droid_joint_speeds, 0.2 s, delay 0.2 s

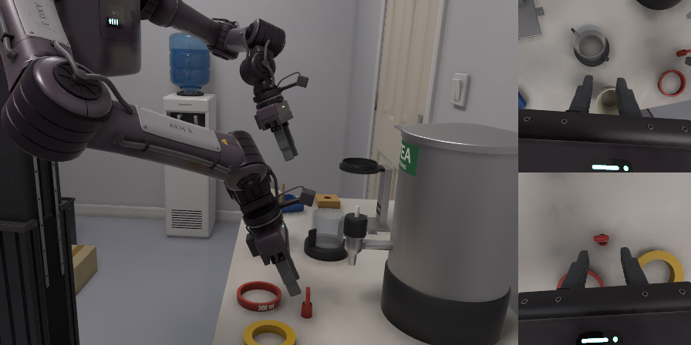R joints 39 36 -77 90 -35 -49 -79, 494 -105 71, 42 5 -90, 12 -99 0, 42. L joints 57 55 -71 121 -73 -39 -46, 458 168 249, 41 -7 -91, -16 -99 0, 30. Torso joints 901. Base. Camera 529 -835 475, -14 96 -26, 99 15 3

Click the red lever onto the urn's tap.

[0.02, -0.24, -0.10, -0.48, 0.22, 0.18, -0.15, 0.62, 0.00, 0.00, 0.00, 0.01, 0.00, 0.00, 0.01, 0.72, 0.000, 0.000, 0.000, 0.00]
